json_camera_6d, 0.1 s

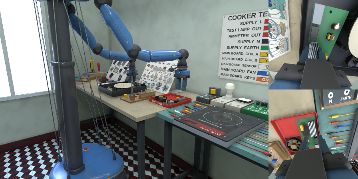R 322 -11 1274, 2 97 23, 57 18 -80, 38. L -20 -61 1744, -1 97 24, -83 13 -54, 32. Base. Camera 412, -2 -97 -24
{"right": {"position": [0.322, -0.011, 1.274], "rotation": [0.822, -0.143, 0.552, 0.570, 0.179, -0.802], "gripper": 0.038}, "left": {"position": [-0.020, -0.061, 1.744], "rotation": [0.560, 0.202, -0.803, -0.828, 0.130, -0.545], "gripper": 0.032}, "base": [0.000, 0.000, 0.000]}

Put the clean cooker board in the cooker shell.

{"right": {"position": [0.322, -0.011, 1.273], "rotation": [0.822, -0.143, 0.552, 0.570, 0.179, -0.802], "gripper": 0.038}, "left": {"position": [-0.020, -0.056, 1.744], "rotation": [0.560, 0.200, -0.804, -0.828, 0.130, -0.545], "gripper": 0.021}, "base": [0.000, 0.000, 0.000]}
